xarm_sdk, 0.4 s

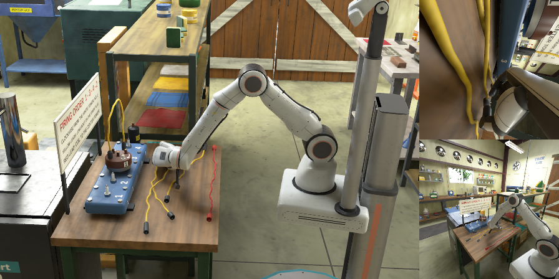R 676 -129 16, -12 -84 -53, 99 -14 0, 16, tips 25 40 154, 25 93 157, 9 62 105, -14 57 94, -30 55 84. Base. Camera 121 1640 1007, 20 -88 -43, -97 -23 2
arm.set_servo_cartesian([675.9, -128.5, 15.9, 179.5, 58.2, 81.6])
arm.set_gripper_position(101)
arm.move_thumb(24.7, 40.0, 154.4)
arm.move_index(24.7, 93.3, 156.5)
arm.move_middle(8.7, 61.7, 105.3)
arm.move_ring(-14.0, 57.2, 94.1)
arm.move_little(-30.2, 55.5, 84.4)
base.move(0.0, 0.0, 0.0)

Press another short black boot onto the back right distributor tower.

arm.set_servo_cartesian([675.8, -129.9, 9.6, 179.2, 58.2, 81.5])
arm.set_gripper_position(93)
arm.move_thumb(24.7, 42.5, 154.4)
arm.move_index(24.7, 90.8, 156.5)
arm.move_middle(8.6, 61.8, 105.5)
arm.move_ring(-14.0, 57.2, 94.2)
arm.move_little(-30.1, 55.9, 83.9)
